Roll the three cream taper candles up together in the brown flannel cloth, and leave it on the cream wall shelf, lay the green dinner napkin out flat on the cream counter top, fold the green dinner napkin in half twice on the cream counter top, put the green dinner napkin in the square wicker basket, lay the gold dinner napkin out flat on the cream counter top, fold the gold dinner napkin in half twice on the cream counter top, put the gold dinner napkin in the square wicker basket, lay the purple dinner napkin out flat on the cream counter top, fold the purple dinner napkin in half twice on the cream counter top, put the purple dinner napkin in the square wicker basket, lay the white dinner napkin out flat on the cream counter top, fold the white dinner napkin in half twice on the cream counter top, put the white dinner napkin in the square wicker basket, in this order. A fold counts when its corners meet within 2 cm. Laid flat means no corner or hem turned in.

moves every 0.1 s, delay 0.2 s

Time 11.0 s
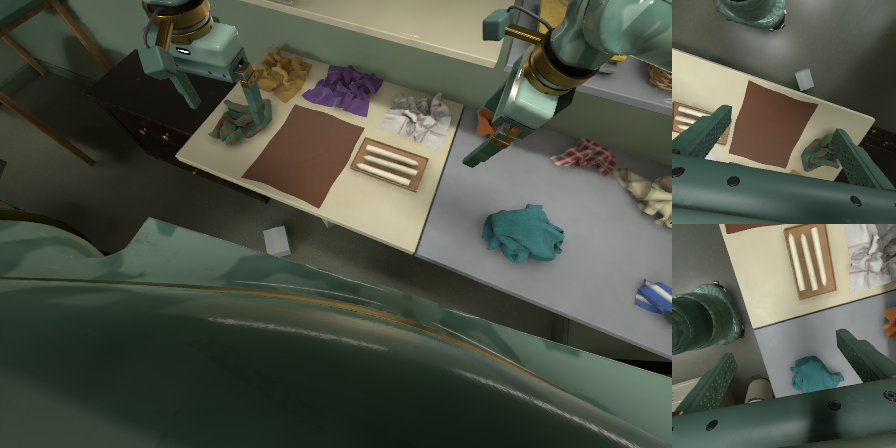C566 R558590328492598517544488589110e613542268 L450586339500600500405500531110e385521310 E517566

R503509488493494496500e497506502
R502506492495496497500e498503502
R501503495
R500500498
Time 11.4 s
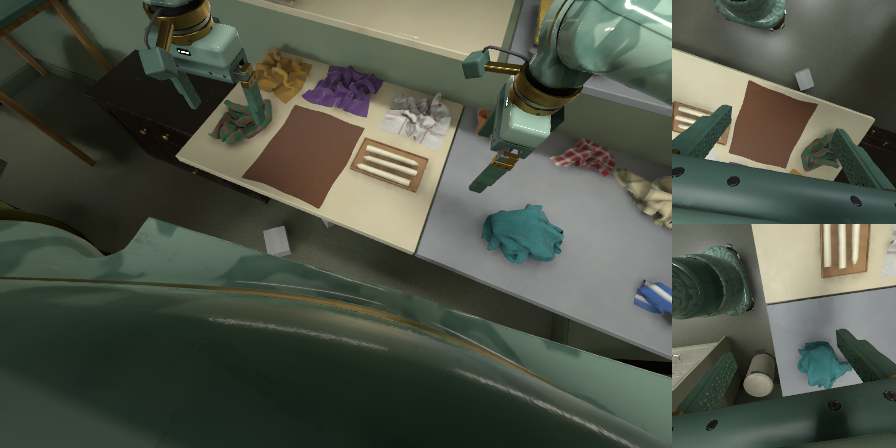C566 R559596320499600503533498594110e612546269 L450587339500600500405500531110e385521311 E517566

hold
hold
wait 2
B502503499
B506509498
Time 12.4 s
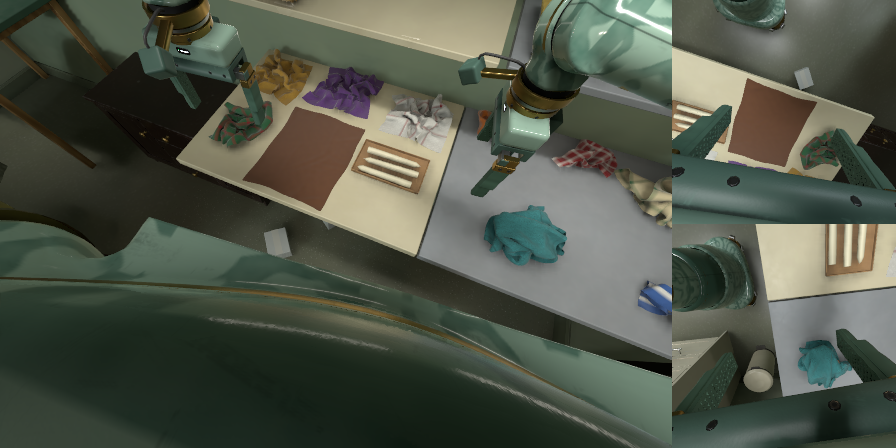C566 R559596319500600501531500595110e611546270 L450586339500600500405500531110e384521311 E517566

B523534491
B525538490
B526540490
B528543489
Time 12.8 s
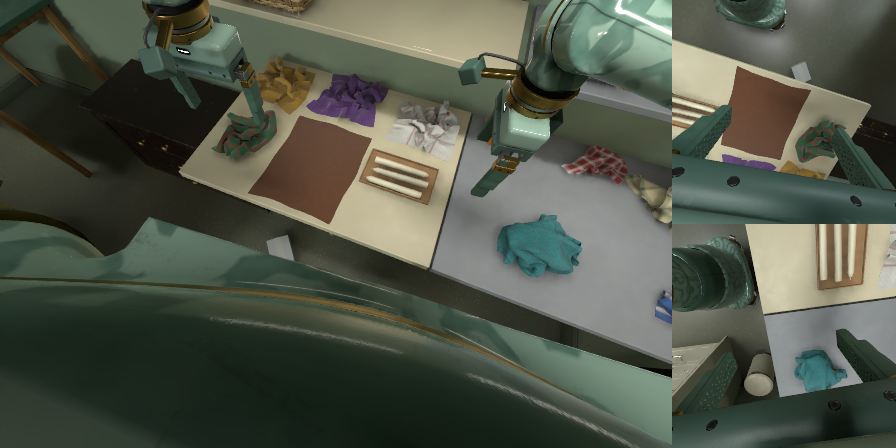C566 R559596319500600501531500595110e611546270 L450586339500600500405500531110e384521311 E517566

B529544489
B529543489
B529543489
B528542489
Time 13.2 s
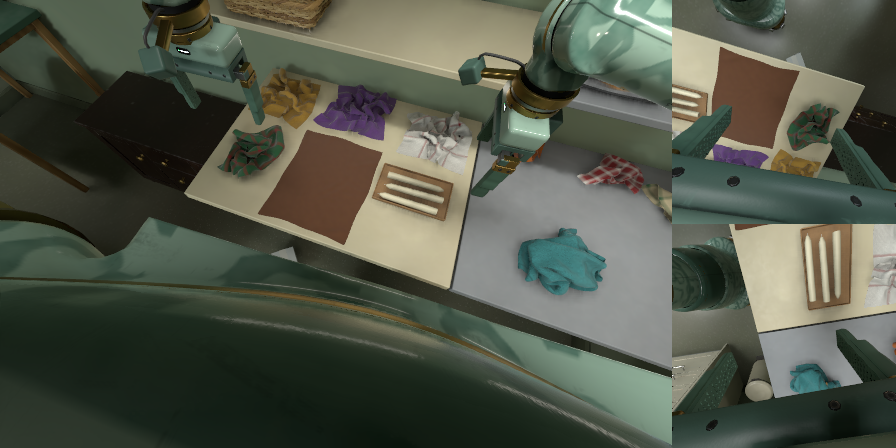C566 R559596319500600500531500595110e611546269 L450586339500600500405500531110e385521311 E517566

B526539490
B523536491
B521533492
B519528493
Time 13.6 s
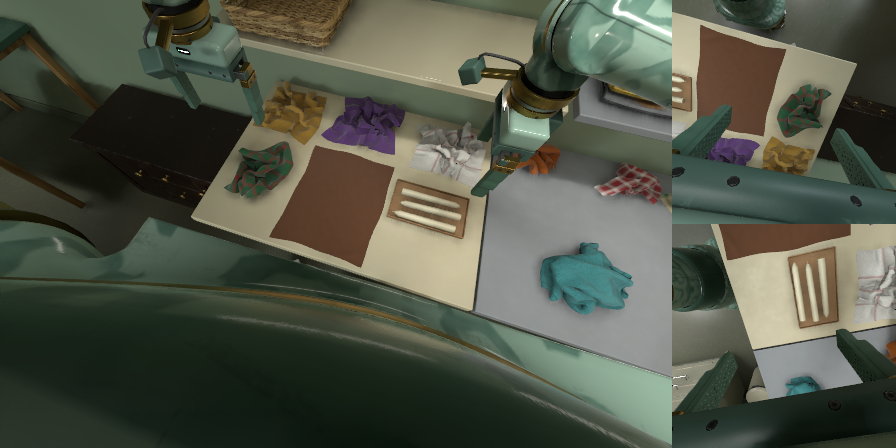C566 R559596319500600500531500595110e612546269 L450586338500600499405500531110e385521310 E517566

B515522494
B511517496
L501498498501500500500 B508512497
B504506498
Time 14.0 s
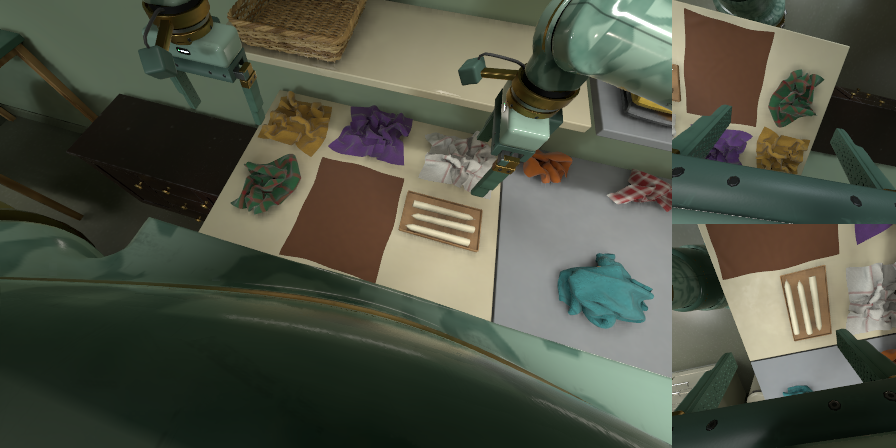C566 R559596319500600500531500595110e612546269 L450586338500600499405500531110e385521310 E517566

L501499498
hold
hold
hold
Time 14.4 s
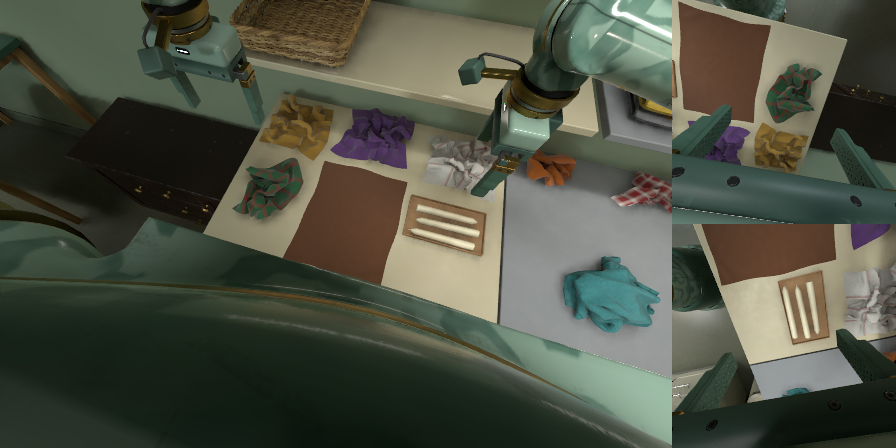C566 R559596319500600500531500595110e612546269 L450586339500600500405500531110e385521310 E517566

hold
hold
R500504499e501500501 L500504499e499507501
R500511499e501503501 L501510499e499517501
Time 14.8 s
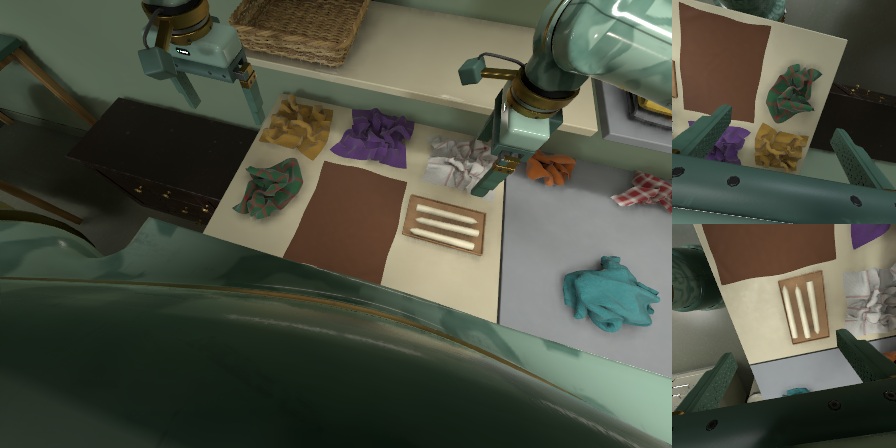C566 R559596319500600500531500595110e611546269 L450586338500600500405500531110e385521310 E517566

R500517500e502509502 L500517500e499524502
R501521501e502514502 L500522501e499528502
R500526500e502518502 L500526500e499531502
R500528500e501520502 L500528499e499532502
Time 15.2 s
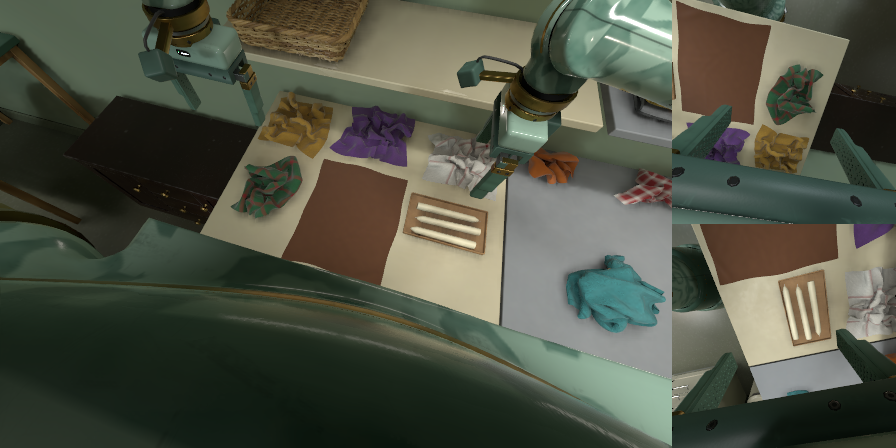C566 R559597319500600500531500595110e611543269 L450586338500600500405500531110e384523310 E517566

R500523499e501518502 L500523500e499526502
R500518499e502515502 L500518500e499522502
R500518499e502516503 L500519499e499523502
R500521500e502519503 L500522499e499526502
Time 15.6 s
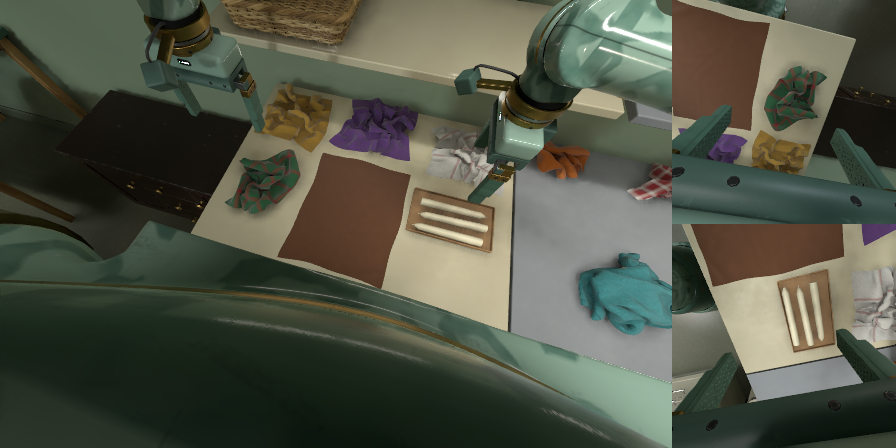C566 R559599317500600500531500595110e612542269 L450589337500600500405500531110e383527310 E517566

R500522500e502520503 L500522500e499527502
R500522500e502519503 L500522500e499527502
R500521499e502518503 L500520500e499526502
R500520499e502518503 L500520499e499525502
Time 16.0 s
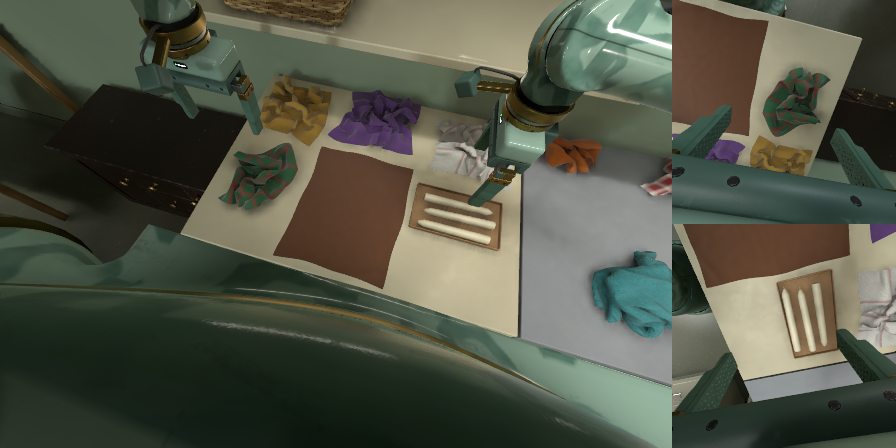C566 R558598315500600500531500595110e612540268 L449588335500600500405500531110e382528309 E517566

R501519500e502517503 L500520499e499524502
R501519500e502516503 L500519500e499524502
R500518499e502515503 L500518500e499523502
R499513499e502512504 L500514499e499522502
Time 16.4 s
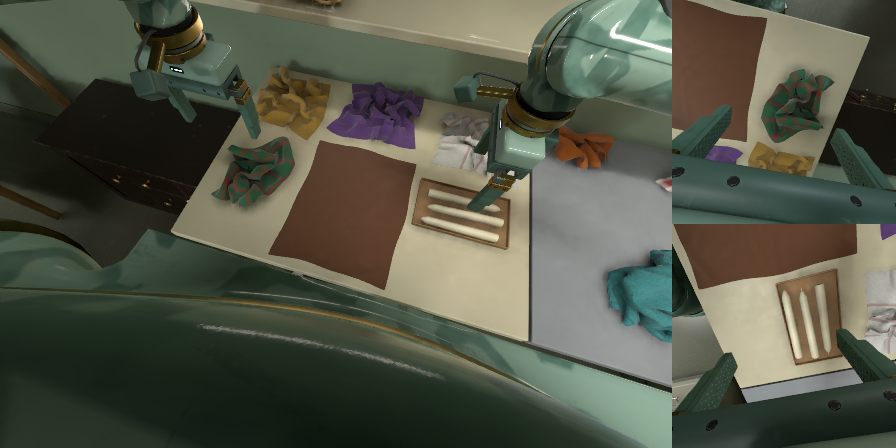C566 R557598313500600500531500595110e612539267 L448588333500600500405500531110e381530308 E517566

R500508499e502507503 L499508499e499518501
L500502499e500509501
Le499501500
hold
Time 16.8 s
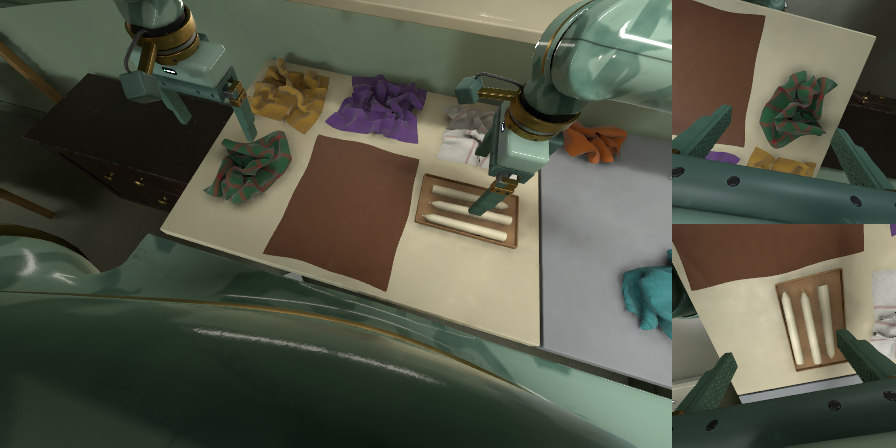C566 R557596311500600500532500595110e613536266 L447586330500600500405500531110e380531306 E517566

hold
hold
E496495
E485474
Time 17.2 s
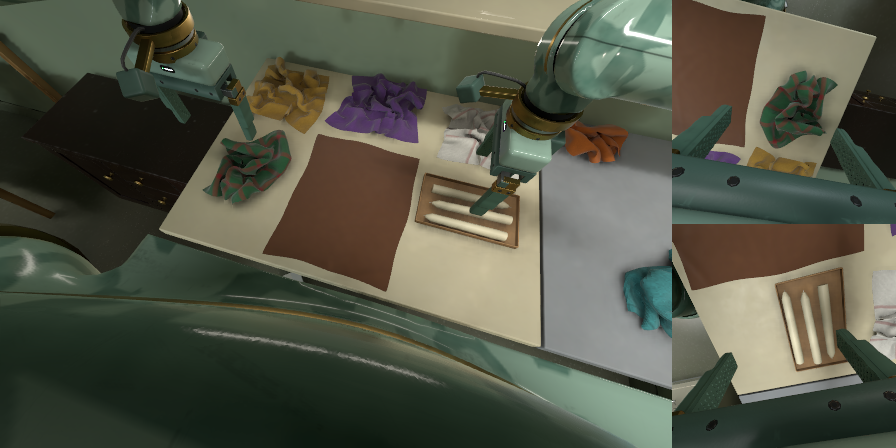C566 R557596311500600500532500595110e613536266 L448586330500600500405500531110e380531306 E517566

E469447
E458426
E458427
E471450
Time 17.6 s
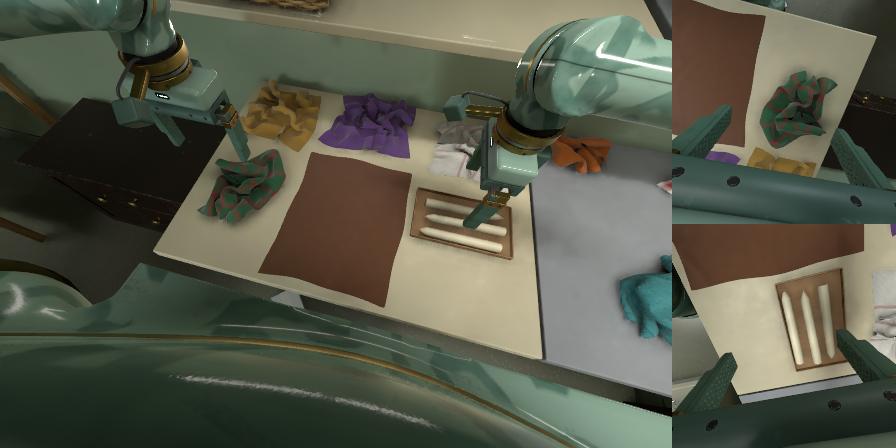C561 R553598313500600500526500596110e611538271 L443587326500600500403500526110e376533299 E514561

hold
hold
hold
hold
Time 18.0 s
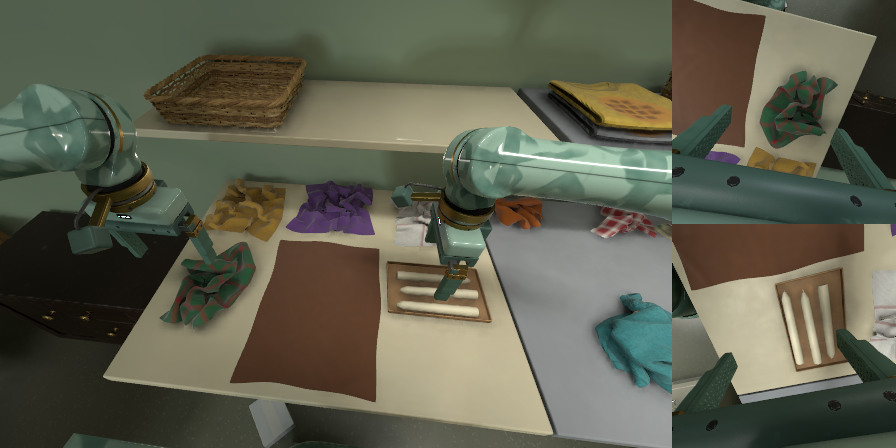C547 R541602317500600500512500599110e604542284 L430592315500600500401500512110e368537278 E506546

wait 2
R501502501500500500491
R502505503500500500482
R504509505
R506513507500500500492
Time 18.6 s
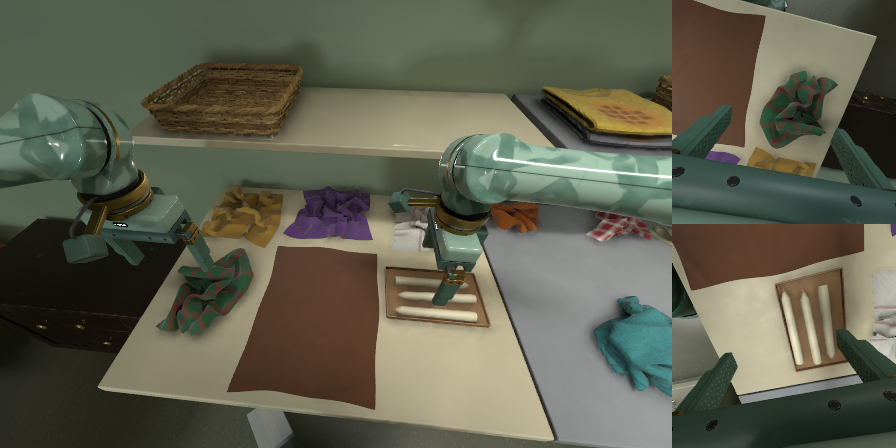C546 R540603318500600500512500599101e604543285 L429592315500600500401500511110e368537277 E506546

R508517510
R509520512500500500491
R510522513
R510524514500500500491
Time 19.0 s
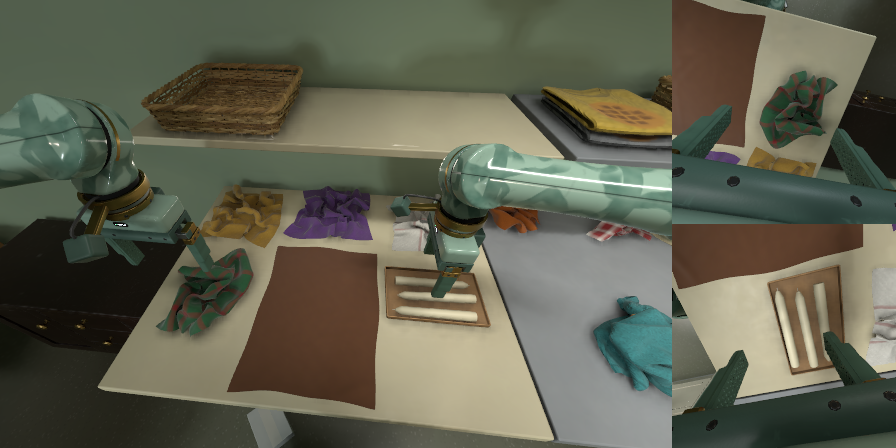C546 R543608321500600500511500599084e604546284 L429592315500600500401500511110e368537277 E506546

R511525515
R511525516501499500491
R511525516
R511525515500500500492
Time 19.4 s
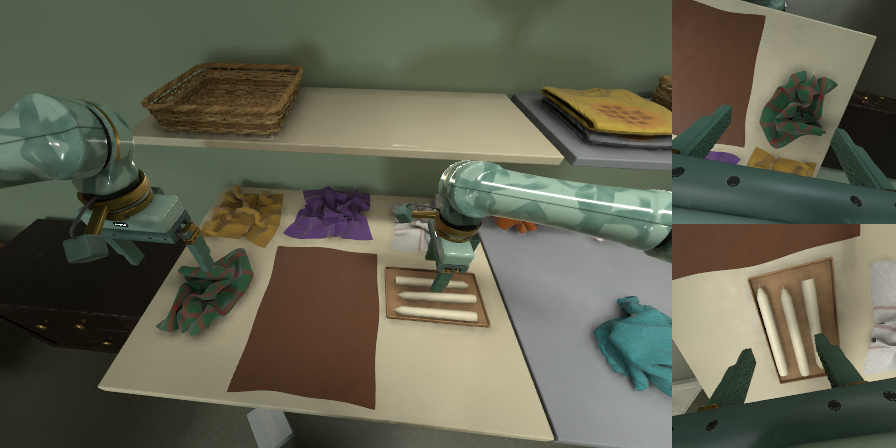C546 R547619327500600499511501599066e604553284 L429592315500600500401500511110e368537277 E506546

R511523513
R510521512501500500491
R508518511
R506514509501500500491
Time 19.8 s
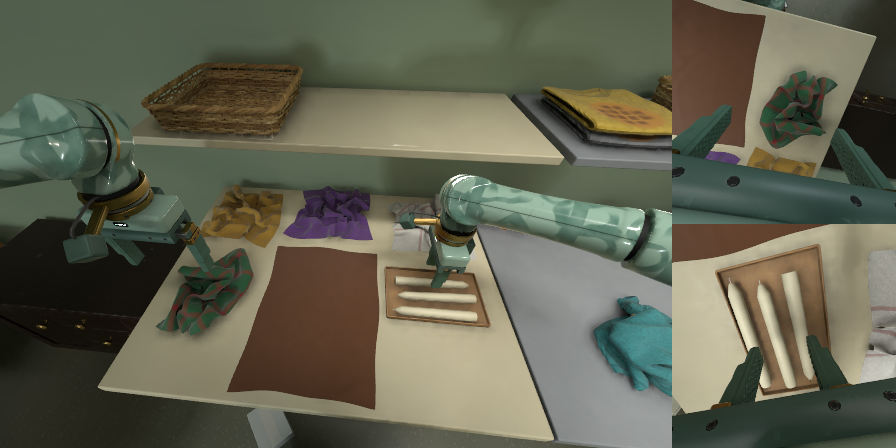C546 R552630334500600499511501599049e602560284 L429592315500600500401500511110e368537277 E506546

R504510506
R503506504
R502503502
hold
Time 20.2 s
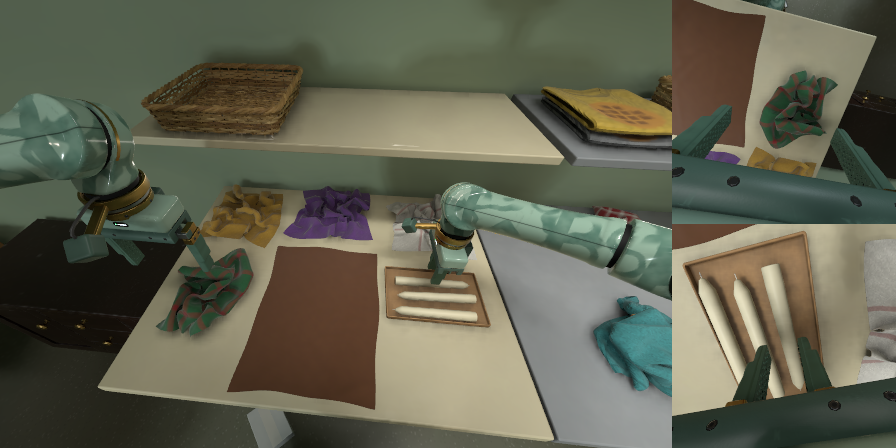C546 R555636338500600500511500599031e600564284 L429592315500600500401500511110e368537277 E506546

hold
R499502499
R500506500
R500510500
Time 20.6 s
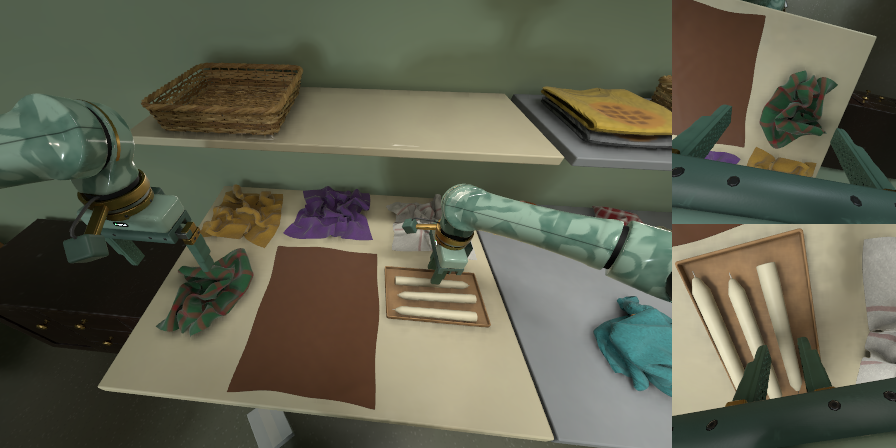C546 R556637338500600500511500599031e600564284 L429592315500600500401500511110e368537277 E506546

R500513500
R500515499
R500514499
R500511500
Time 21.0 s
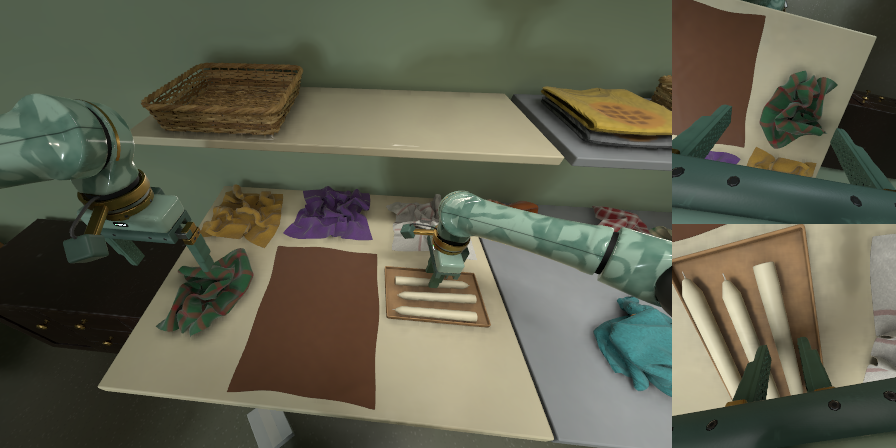C546 R556642338500600500511500599031e599566284 L429592315500600500401500511110e368537277 E506546

R500508500
hold
hold
hold
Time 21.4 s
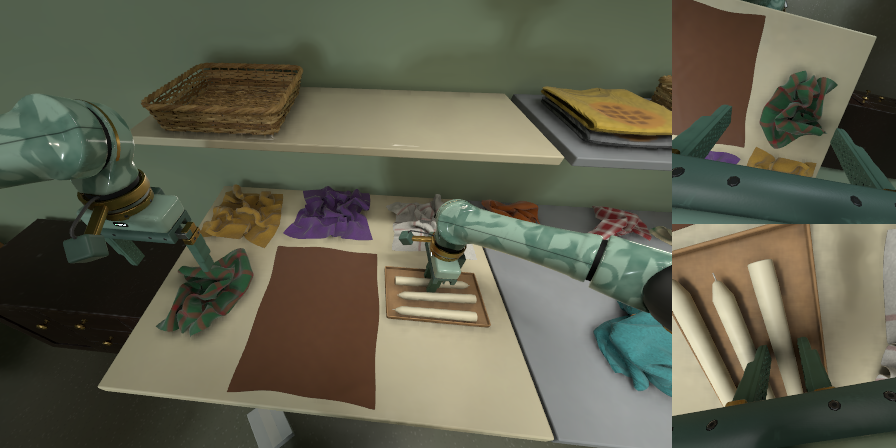C546 R556647338500600500511500599031e597569284 L429592315500600500401500511110e368537277 E506546

hold
R500500500500500500497
hold
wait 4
R500499499500500500497
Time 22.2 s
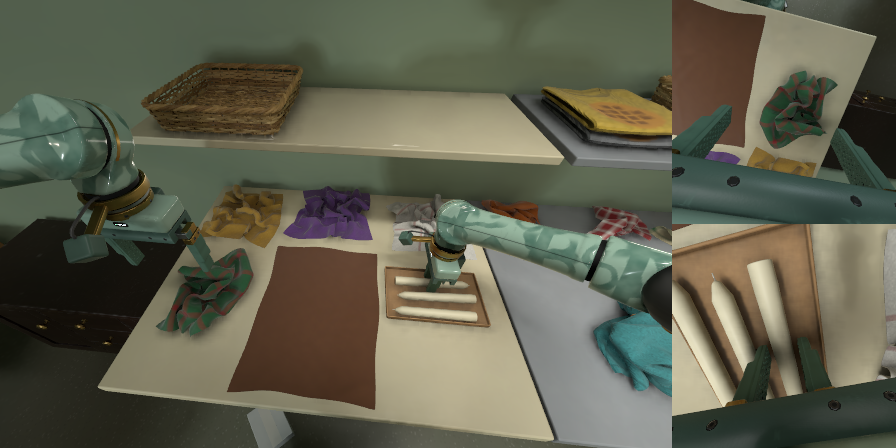C546 R556647339500600500511500599031e597570284 L429592315500600500401500511110e368537277 E506546

hold
R500499500500500500497
hold
R500500500500500500497
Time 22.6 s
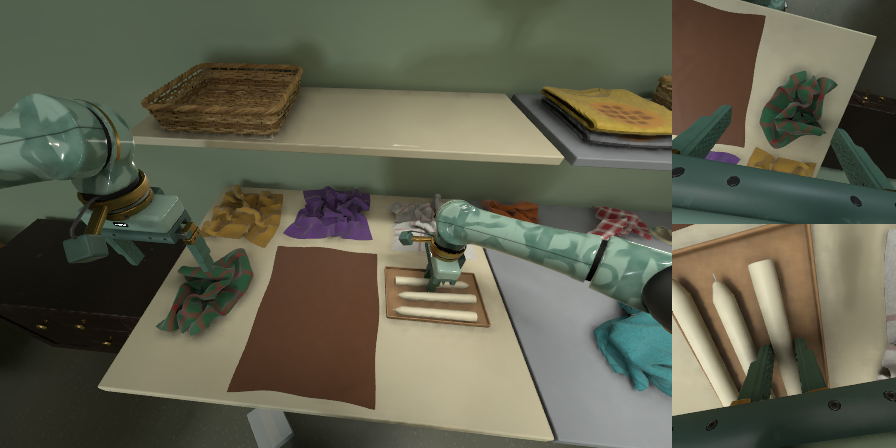C546 R556647338500600500511500599025e597569284 L429592315500600500401500511110e368537277 E506546

hold
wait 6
R500497499
R499493499
R498488500
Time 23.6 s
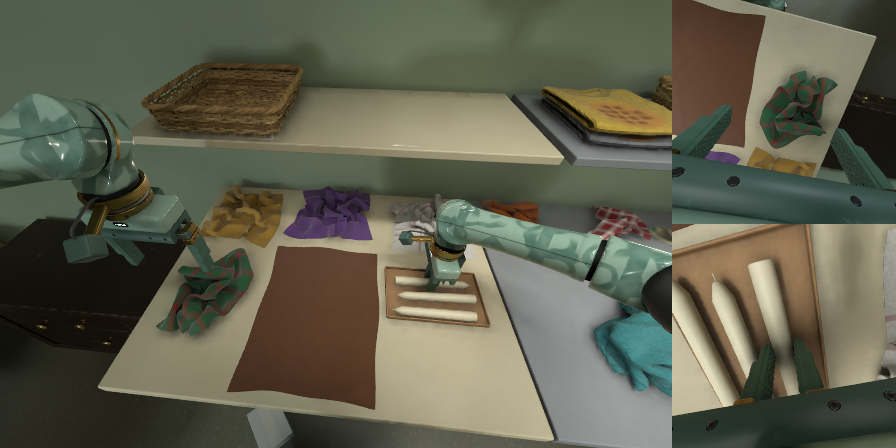C546 R556647338500600500511500599022e597569284 L429592315500600500401500511110e368537277 E506546

R498485500
R498483500
R497483500
R496486500
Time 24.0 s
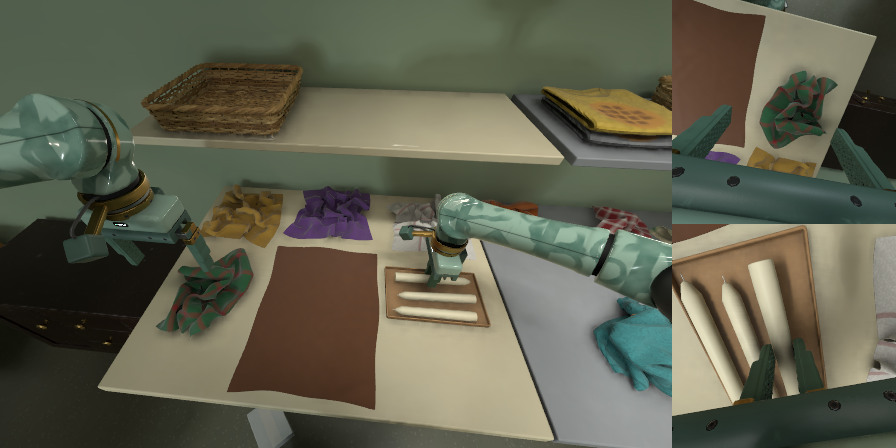C546 R555642338500600500511500599022e598567284 L429592315500600500401500511110e368537277 E506546

R496488500
R491492500
R486495500
R478496501
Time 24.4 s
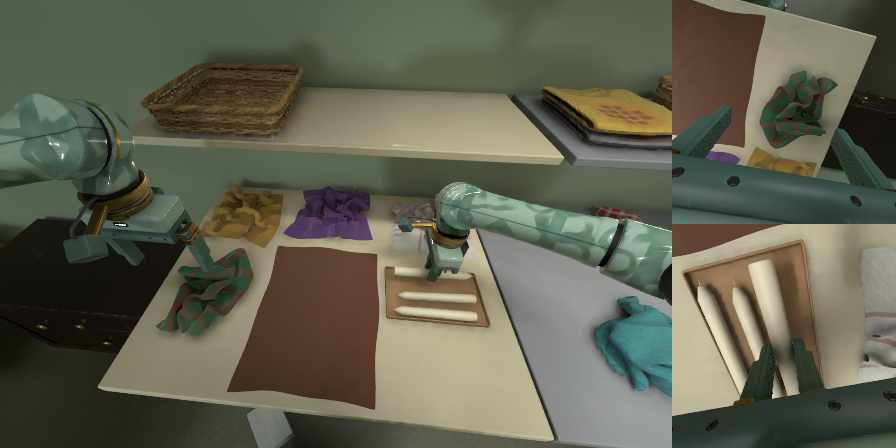C546 R553636339500600500511500599022e599564285 L429592315500600500401500511110e368537277 E506546

R470496501
R464497501
R460497502
R456497502
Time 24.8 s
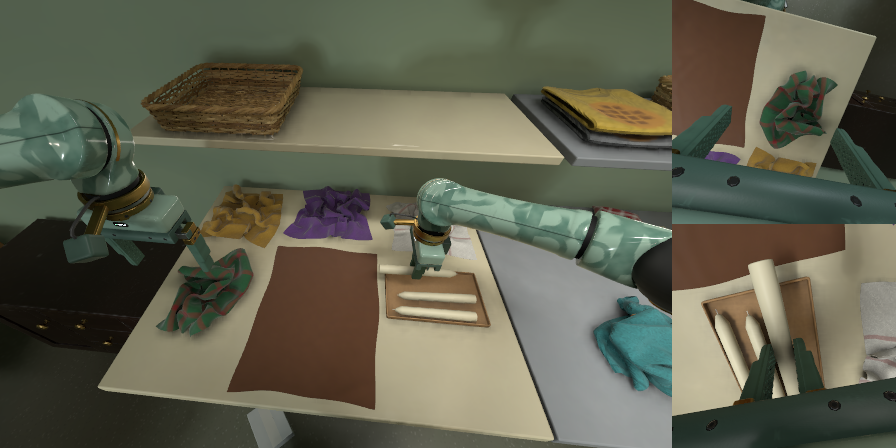C546 R542635339500600500511500599022e593564289 L429592315500600500401500511110e368537277 E506546

R455498502
R455498501
R457498501
R461498501
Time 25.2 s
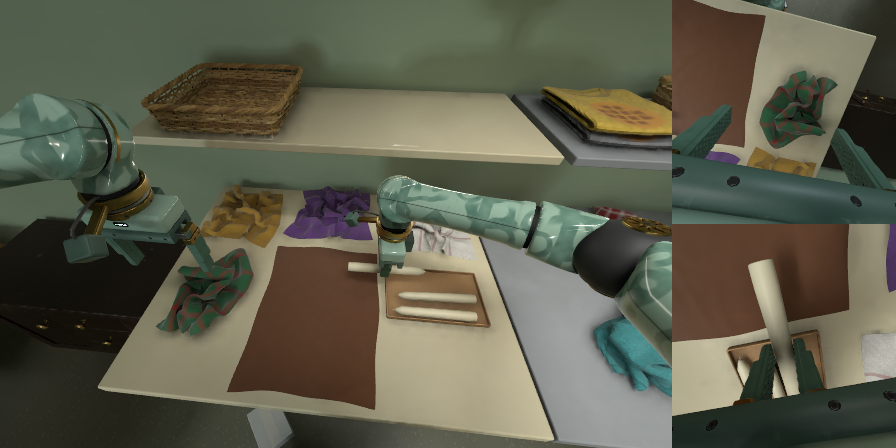C546 R524634341500600500511500599022e579564295 L429592315500600500401500511110e368537277 E506546

R465499501
R468501501
R470503501
R471505501
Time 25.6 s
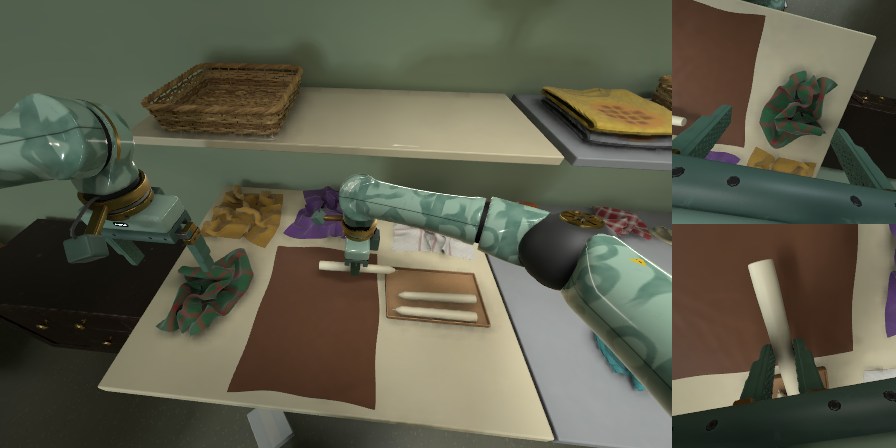C546 R507634342500600499511501599022e564565298 L429592315500600500401500511110e368537277 E506546

R471507501
R474509501
R477510501
R483510500
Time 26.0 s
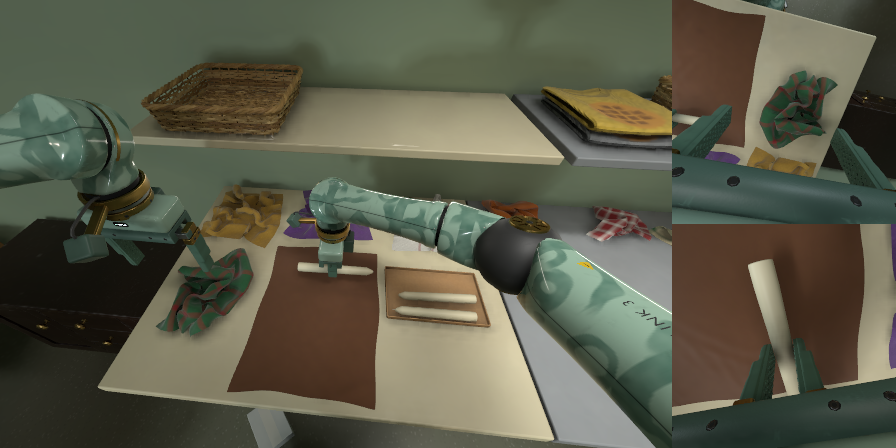C546 R494637343500600499511501599022e551566298 L429592315500600500401500511110e368537277 E506546

R490509500
R496509500
R499508500
R500508500
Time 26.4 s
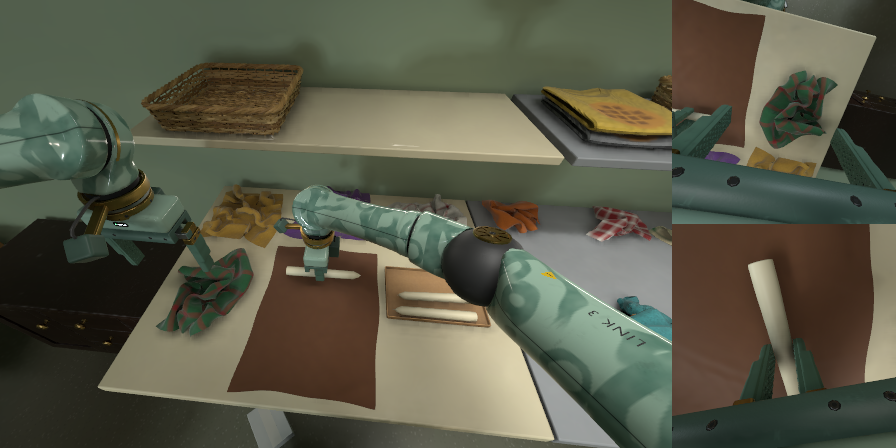C546 R488641343500600499511501599022e540569296 L429592315500600500401500511110e368537277 E506546

R500508500
R499508500
R500507500
R500505499
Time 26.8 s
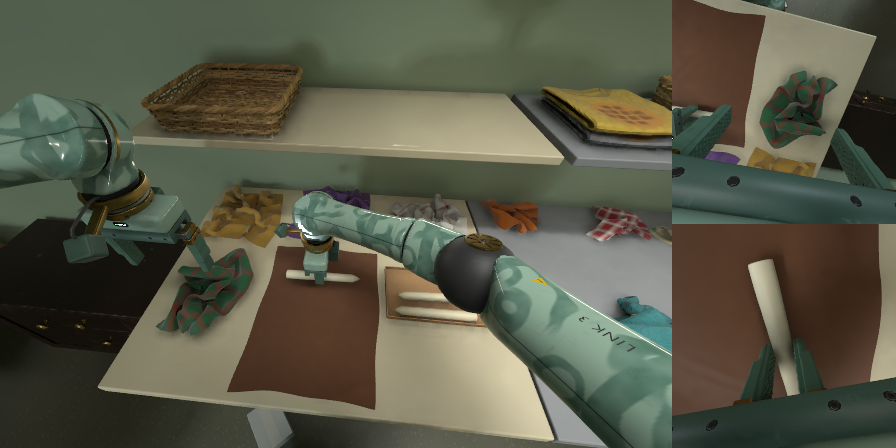C546 R488645343500600500511500599022e538571295 L429592315500600500401500511110e368537277 E506546

R500503499
hold
hold
R500499500
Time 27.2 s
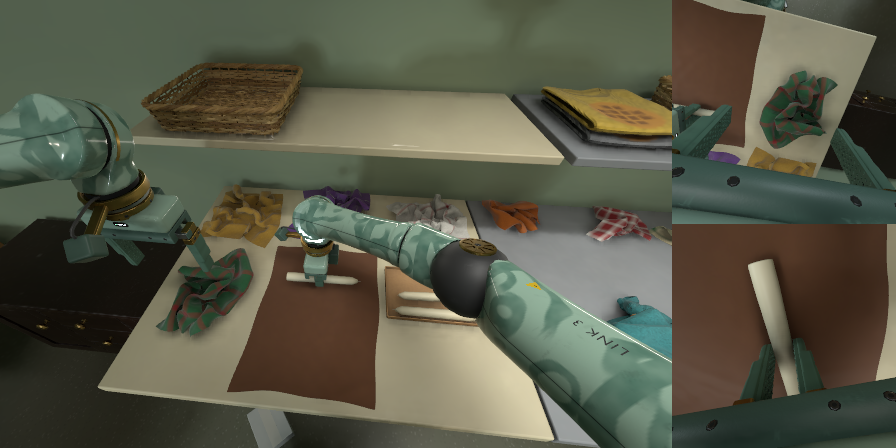C546 R488647343500600500511500599022e537572294 L429592315500600500401500511110e368537277 E506546

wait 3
R500499499500500500508
hold
R501500500
hold
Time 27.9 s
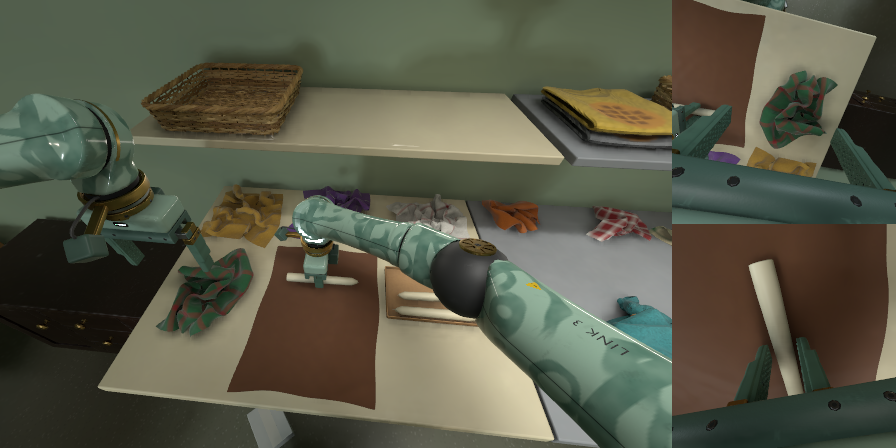C546 R488647343500600500511500599030e537572294 L429592315500600500401500511110e368537277 E506546

hold
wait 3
R500495499
R501491499e506493505
R503486499
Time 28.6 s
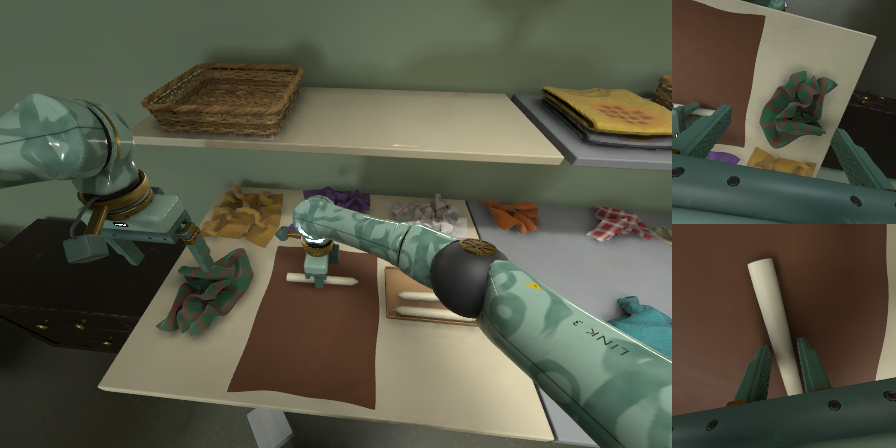C546 R488647343500600500511500599030e537572294 L429592315500600500401500511110e368537277 E506546

R504484499
R504484498
R505486498
R509490498
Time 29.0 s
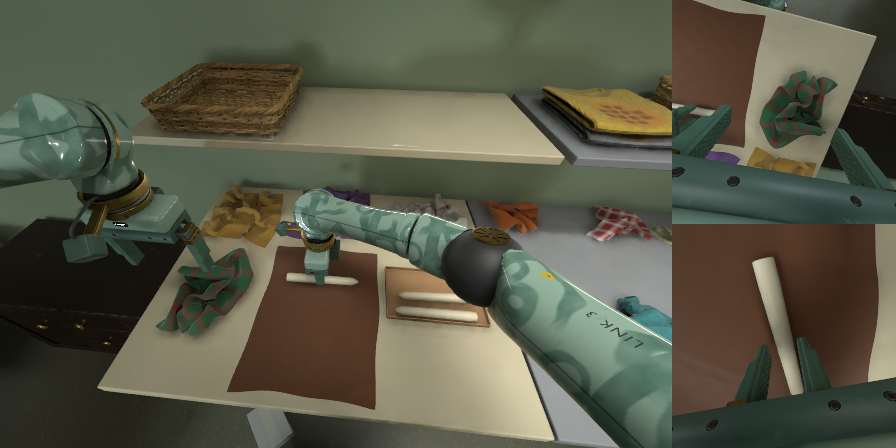C546 R489642343500600500511500599030e541569296 L429592314500600500401500511110e368537277 E506546

R515494497
R523496495
R531496493
R538496493
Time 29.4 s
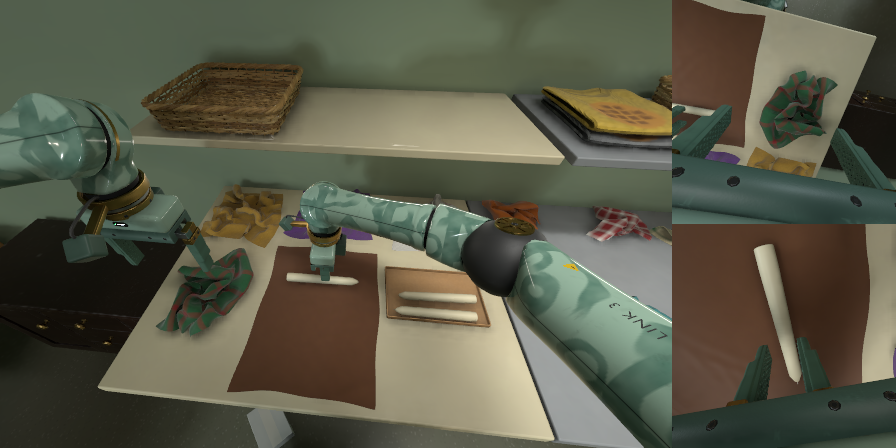C546 R493637342500600500511500599030e548567298 L429592314500600500401500511110e368537277 E506546

R542496492
R545496492
R546497492
R546498492
